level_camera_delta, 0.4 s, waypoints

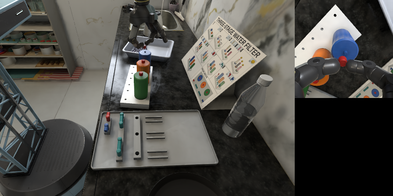R -2 337 711, 7 100 5, 77 -9 64, 8, tips 0 -18 158, 30 106 171, 0 13 160, -30 106 171. Base. Camera 516, 2 69 72, 100 -3 0

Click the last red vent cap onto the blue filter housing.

R502505507500499499492t500502499i500505497m500496498r500500500
